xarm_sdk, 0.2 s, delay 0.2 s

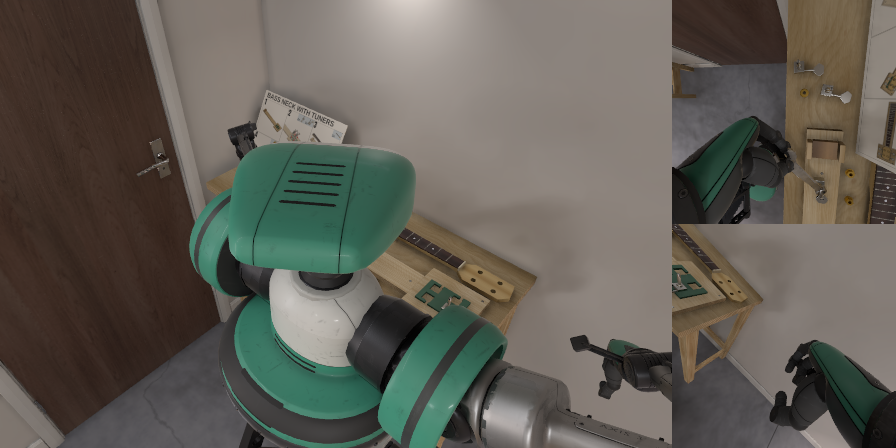R 392 -376 1069, 0 0 -100, 98 22 0, 18, tips 17 24 106, 17 70 108, 7 43 74, -10 41 66, -21 39 59. L 428 646 1005, 46 -57 -69, 43 -53 73, 0, tips 15 -39 123, 23 -53 125, 7 -54 125, -10 -43 55, -22 -42 51. Base. Camera -319 -311 1890, 56 51 -65, 67 -74 0
right.set_servo_cartesian([391.6, -375.8, 1068.9, 179.8, 0.2, 102.7])
right.set_gripper_position(156)
right.move_thumb(16.6, 24.0, 106.3)
right.move_index(17.0, 69.8, 107.7)
right.move_middle(6.5, 43.4, 73.7)
right.move_ring(-10.1, 40.6, 65.7)
right.move_little(-21.1, 39.5, 59.2)
left.set_servo_cartesian([427.9, 645.9, 1004.7, 133.3, 0.0, 38.7])
left.set_gripper_position(0)
left.move_thumb(15.2, -38.8, 123.5)
left.move_index(23.3, -53.4, 125.0)
left.move_middle(6.5, -53.9, 125.0)
left.move_ring(-9.9, -43.3, 55.4)
left.move_little(-22.0, -42.1, 51.1)
base.move(0.0, 0.0, 0.0)

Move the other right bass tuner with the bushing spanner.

right.set_servo_cartesian([391.4, -375.9, 1068.9, 179.8, 0.2, 102.7])
right.set_gripper_position(160)
right.move_thumb(16.5, 24.1, 106.3)
right.move_index(17.6, 70.1, 107.7)
right.move_middle(6.5, 43.3, 73.4)
right.move_ring(-10.2, 40.6, 65.8)
right.move_little(-20.7, 39.5, 59.3)
left.set_servo_cartesian([416.6, 648.6, 992.8, 128.9, 0.3, 41.5])
left.move_thumb(22.5, -81.8, 96.5)
left.move_index(16.4, -23.6, 106.1)
left.move_middle(3.5, -27.9, 106.9)
left.move_ring(-10.0, -43.6, 55.2)
left.move_little(-21.6, -42.2, 51.2)
